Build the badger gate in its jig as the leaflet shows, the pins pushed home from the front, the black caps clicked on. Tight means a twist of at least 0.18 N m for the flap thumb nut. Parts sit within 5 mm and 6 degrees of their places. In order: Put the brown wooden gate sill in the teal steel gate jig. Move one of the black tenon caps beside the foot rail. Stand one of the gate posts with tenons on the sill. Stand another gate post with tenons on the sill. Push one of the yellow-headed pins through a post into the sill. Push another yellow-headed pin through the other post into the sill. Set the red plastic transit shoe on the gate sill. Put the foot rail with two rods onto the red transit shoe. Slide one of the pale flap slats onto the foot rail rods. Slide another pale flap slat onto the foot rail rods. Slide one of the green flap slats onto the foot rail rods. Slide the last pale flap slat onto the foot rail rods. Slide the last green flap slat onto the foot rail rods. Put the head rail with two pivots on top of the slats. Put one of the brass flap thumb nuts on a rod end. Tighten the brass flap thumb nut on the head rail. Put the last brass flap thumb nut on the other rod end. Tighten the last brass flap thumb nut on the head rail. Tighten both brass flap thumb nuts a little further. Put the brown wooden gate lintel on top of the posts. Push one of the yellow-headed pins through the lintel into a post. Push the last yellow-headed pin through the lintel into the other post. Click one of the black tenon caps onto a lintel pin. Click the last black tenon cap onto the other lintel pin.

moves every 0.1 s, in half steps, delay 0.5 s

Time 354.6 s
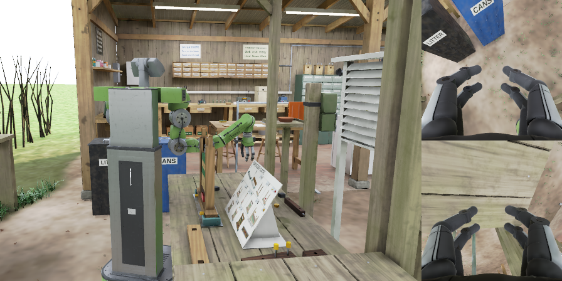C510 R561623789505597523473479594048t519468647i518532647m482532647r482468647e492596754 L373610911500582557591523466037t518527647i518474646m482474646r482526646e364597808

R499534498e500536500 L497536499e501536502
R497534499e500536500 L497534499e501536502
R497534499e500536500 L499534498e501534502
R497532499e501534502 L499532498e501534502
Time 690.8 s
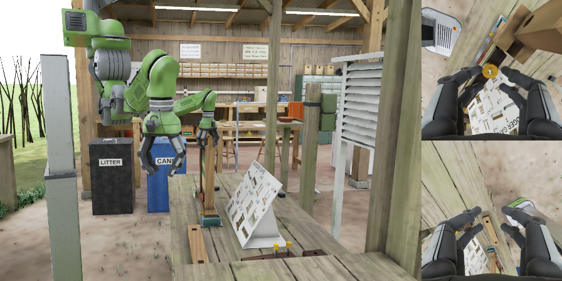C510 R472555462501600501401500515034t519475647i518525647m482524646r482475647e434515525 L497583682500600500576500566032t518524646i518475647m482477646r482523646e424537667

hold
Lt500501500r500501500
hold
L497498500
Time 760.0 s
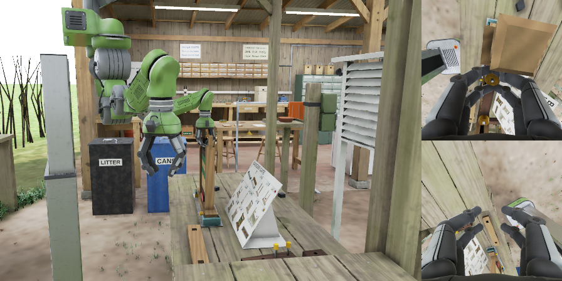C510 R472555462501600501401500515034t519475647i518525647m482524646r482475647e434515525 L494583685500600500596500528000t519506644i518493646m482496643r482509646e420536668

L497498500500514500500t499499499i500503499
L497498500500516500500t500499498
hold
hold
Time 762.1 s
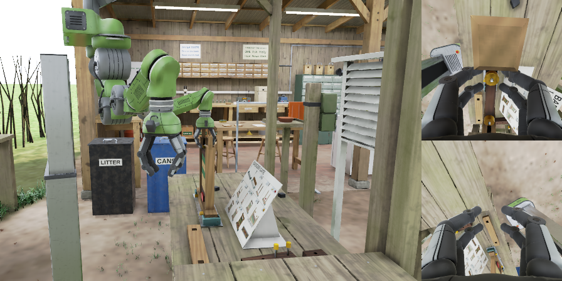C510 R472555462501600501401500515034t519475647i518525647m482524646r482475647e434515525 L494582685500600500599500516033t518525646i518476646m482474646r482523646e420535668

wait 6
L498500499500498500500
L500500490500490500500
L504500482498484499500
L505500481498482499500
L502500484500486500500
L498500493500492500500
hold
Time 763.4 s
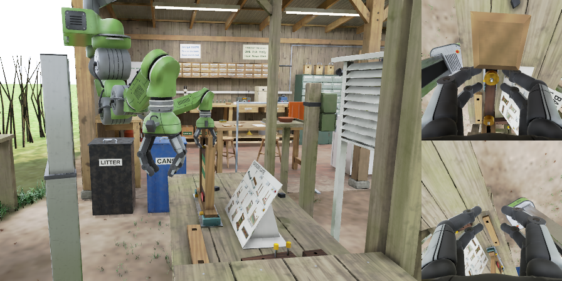C510 R472555462501600501401500515034t519475647i518525647m482524646r482475647e434515525 L494583685500600500598500518035t519525646i518475646m482475646r482525646e420535668

hold
hold
Lt500496500i500504500m500504500r500495500
hold
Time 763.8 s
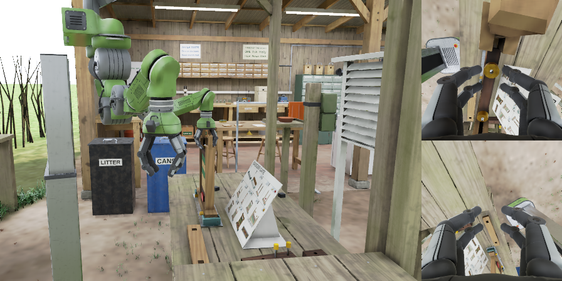C510 R472555462501600501401500515034t519475647i518525647m482524646r482475647e434515525 L495583681500600500596500529035t519525646i518475646m482475646r482525646e421536667

Lt500496500i500504500m500504500
Lt500496500i500504500m500504500r500497500
Lt500494498i500509497m500509497r500491497
Lt500484494i500524490m500523490r500476490
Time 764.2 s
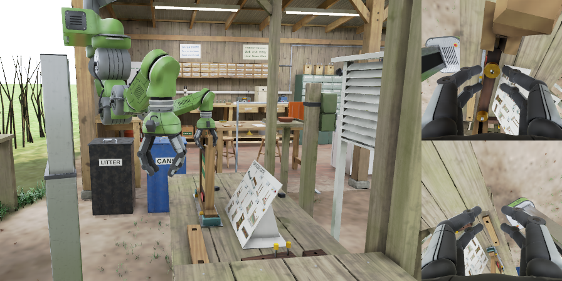C510 R472555462501600501401500515034t519475647i518525647m482524646r482475647e434515525 L495583681500600500596500530034t519525646i518475646m482475646r482525646e421536666

Lt500475488i500536481m500534482r500465481
Lt500473486i500537479m500529483r500471482
Lt500474488i500534482m500520489r500480489
L498498499t499483493i500524490m500512495r500488495
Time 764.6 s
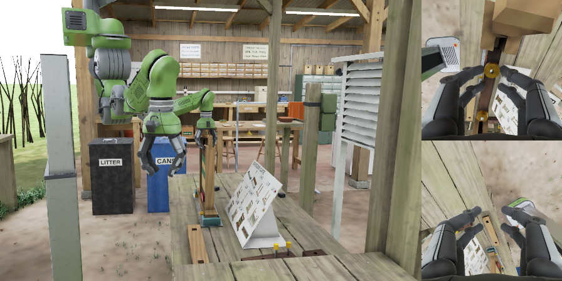C510 R472555462501600501401500515034t519475647i518525647m482524646r482475647e434515525 L495583681500600500596500530025t519521646i518479646m482480646r482519646e421536666

Lt499487495i500518493m500509497r500490496
Lt500489496i500516494m500507497r500493497
Lt500492498i500512496m500503499r500497499
Lt500495499i500507498m500499501r500501501
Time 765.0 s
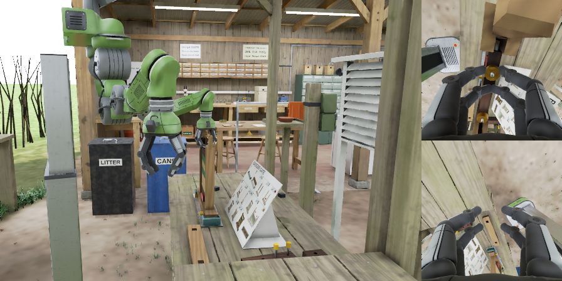C510 R472555462501600501401500515034t519475647i518525647m482524646r482475647e434515525 L495583682500600500596500530014t519516644i518485644m482495640r482505640e421536667

L497498498500506500500t500496499i500504499m500497502r500503502
L495500496500516500500t500498499i500502500m500495502r500505502
L495500496500518500500i500501500m500494502r500506502
L495500496500516500500t499499500i500501500m500494502r500505502
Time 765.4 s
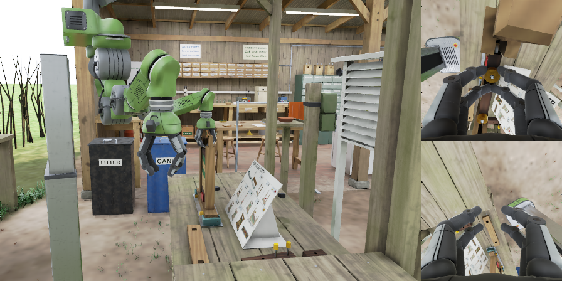C510 R472555462501600501401500515034t519475647i518525647m482524646r482475647e434515525 L495583682500600500595500530015t519516645i518485645m482494642r482505642e421536667

L497500498498512499500t499500500i501500500r500504501
Lm500497501r500503501
L497498500500502500500i500499500m500498501r500503501
Lm500498500
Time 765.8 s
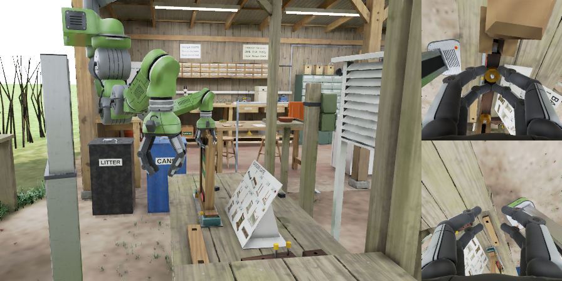C510 R472555462501600501401500515034t519475647i518525647m482524646r482475647e434515525 L495583681500600500597500523017t519517646i518484646m482490644r482509644e421536666

Li500501500m500499500r500501500
Lt500498499i500504499m500502499r500498499
R507498513497502500500t500499500i500501500m500502500r500499500 Lt500499500i500502500m500501500r500499500
R527500534496508499500 Lt500501500i500499500r500500501
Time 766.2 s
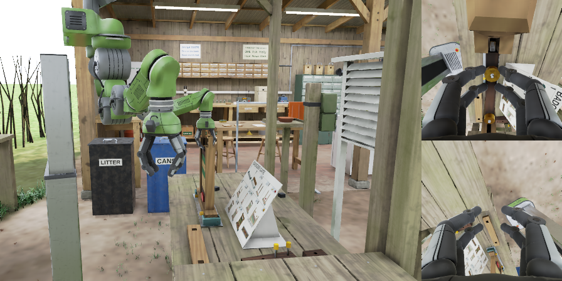C510 R472555462501600501401500515034t519475647i518525647m482524646r482475647e434515525 L494583681500600500599500516020t518518646i518482646m482484646r482514646e420536666

R548502556493514499500 Lm500498500r500502500
R563502572490518500500 Lt500502500i500498500m500497500r500503500
R569504580490518500500 Lt500502500i500497500m500496500r500503500
R568504582490518500500 Lt500503500i500496500m500496500r500504500
R567502583488520499500 L497498500500496500500t500503500m500495501r500507500
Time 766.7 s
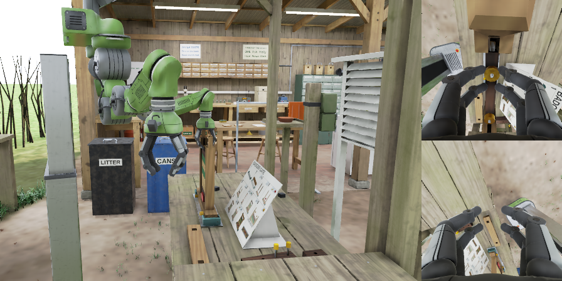C510 R474555463500600500401501517035t519474647i518525647m482525646r482475647e435515526 L494583681500600500599500516021t518518646i518482646m482485645r482514646e420536666

R564502586490520497500 L497498500500492500500t500503500m500495501
R559502587490518497500 L500498500500486500500e503496500
R556502590490518497500 L500498500500480500500i500499500
R552500592489516494500 L499498502500480500500
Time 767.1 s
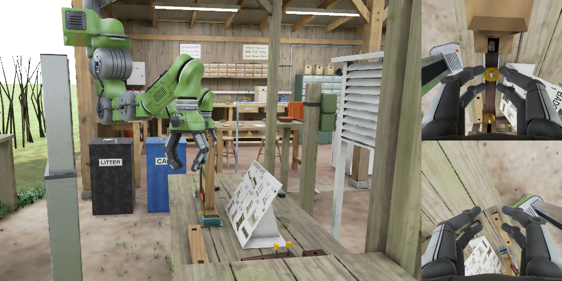C510 R488556479500600492404502529036t519474647i518526647m482526646r482474647e438521535 L495583681500600500599500516026t518521646i518479646m482481645r482517646e420536666

R547500596491516493500 L499500502501484498500
R541498599493514492500 L499500502501490498500
R536496600495512491500 L497498500500496500500
R529494602495512491500 L497498500
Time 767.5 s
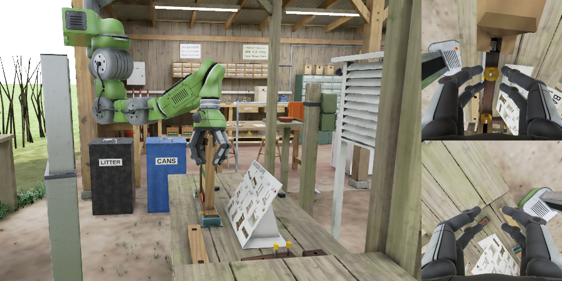C510 R503557497499599483410507543036t519474647i518526647m482526646r482474647e443525544 L495583681500600500597500524031t518524646i518477646m482477646r482523646e421536666

R525494604496512489500
R519494605499508489500
R517494605500506490500
R512492604502504491500
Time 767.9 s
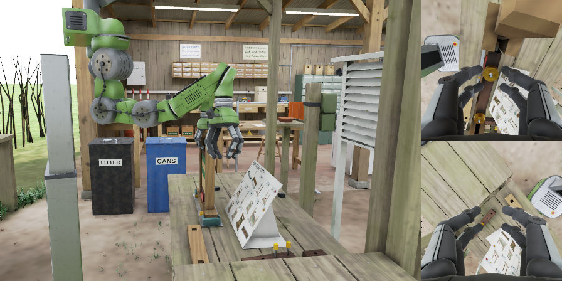C510 R514557518502597476416515552036t519474647i518526647m482526646r482474647e446528553 L495583681500600501594500534032t518524646i518476646m482476646r482524646e421536666

R508490606505502491500
R505492606507498491500
R502492606511496493500
R499492604511494496500
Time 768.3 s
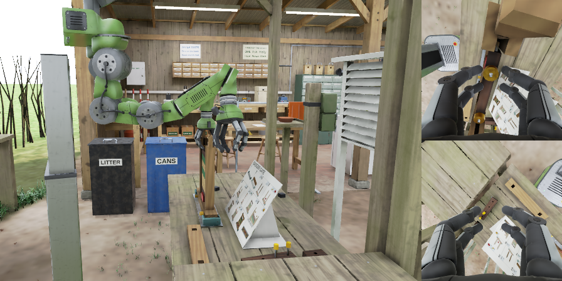C510 R520556540507596472422523558036t519474647i518526647m482526646r482474647e447530562 L495583681500600500594500534032t518524646i518476646m482476646r482524646e421536666

R497492604511492496500
R492492606511488499500
R489492604513486503500
R485492603515484504500
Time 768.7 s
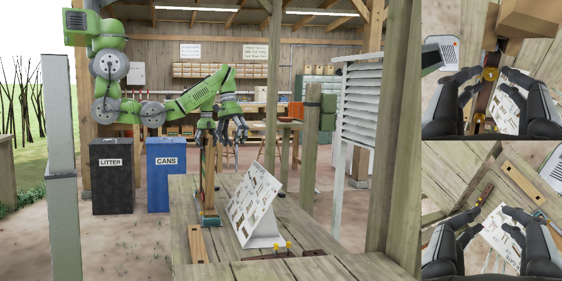C510 R523555564514596475424526559036t519474647i518526647m482526646r482474647e447531570 L495583681500600500594500534032t518524646i518476646m482476646r482524646e421536666

R481494602515482504500
R475494603512480507500
R472494600513480510500
R469496600513478510500
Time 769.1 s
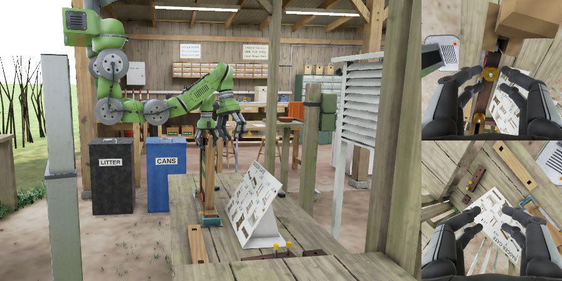C510 R523553587516597483420523555036t519474647i518526647m482526646r482474647e448529576 L495583681500600500594500534032t518524646i518476646m482476646r482524646e421536666

R465500600511478511500
R461502597511478511500
R458506595511476511500
R459514585510478510500
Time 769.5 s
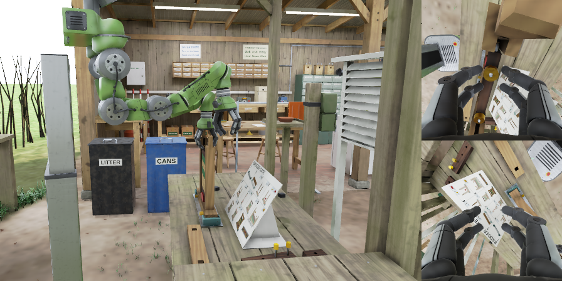C510 R519552611513599494412514545036t519474647i518526647m482526646r482474647e449526583 L495583681500600500594500534032t518524646i518476646m482476646r482524646e421536666

R459526567507484508500
R464536548506490505500
R468544531
R471548520
